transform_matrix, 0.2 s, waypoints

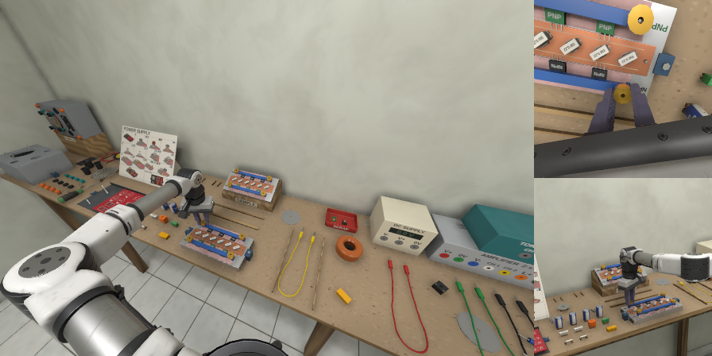R 795 108 58, 0 0 -100, 20 98 0, 22. Base. Camera 255 -22 638, 78 -21 -59, -25 -97 0
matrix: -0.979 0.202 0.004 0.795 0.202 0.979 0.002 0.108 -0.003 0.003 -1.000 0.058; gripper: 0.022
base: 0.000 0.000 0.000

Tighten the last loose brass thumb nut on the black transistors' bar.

matrix: -0.947 0.320 0.004 0.795 0.320 0.947 0.002 0.108 -0.003 0.003 -1.000 0.058; gripper: 0.037
